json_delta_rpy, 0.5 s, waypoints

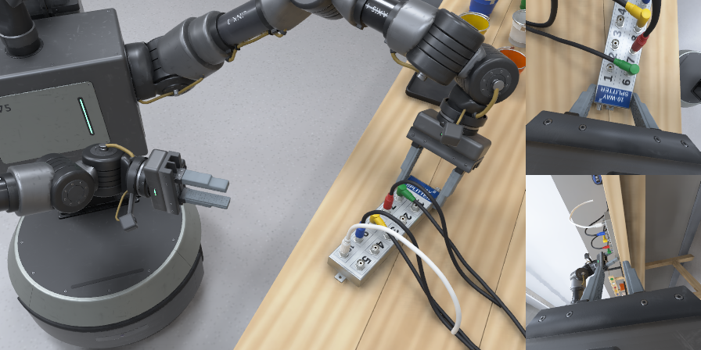R 426 283 812, 51 86 0, 0 0 -100, 34. L 514 598 819, 22 -37 -90, -86 -51 0, 60. Camera 966 197 1497, -62 18 -76, 28 96 0

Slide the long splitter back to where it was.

{"right": {"position": {"x": -0.1, "y": 0.4, "z": -0.2}, "rotation": {"roll": 0.4, "pitch": -0.3, "yaw": 0.0}}, "left": {"position": {"x": 6.0, "y": 6.6, "z": -2.0}, "rotation": {"roll": 0.4, "pitch": 0.1, "yaw": 0.4}, "grip": 0.45}}
